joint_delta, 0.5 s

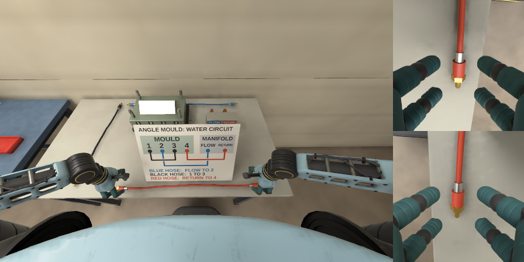R joints 80 78 -124 138 53 -65 65, 260 -258 931, 0 0 -100, 100 7 0, 34, tips 19 -25 131, 19 26 131, -19 25 131, -19 -26 131. L joints 78 96 -122 136 56 -60 53, 248 333 928, 0 0 -100, -100 -6 0, 34, tips 19 25 131, 19 -25 131, -19 -25 131, -19 25 131. Torso joints 840. Base. Head 0 56. Camera 123 0 1528, 56 0 -83, 0 -100 0

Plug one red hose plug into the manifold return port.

R490500503497495508506501t500500500i500500500m500500500r500500500 L499501500503498499502499t500500499i500500500m500500500r500500500 E500499
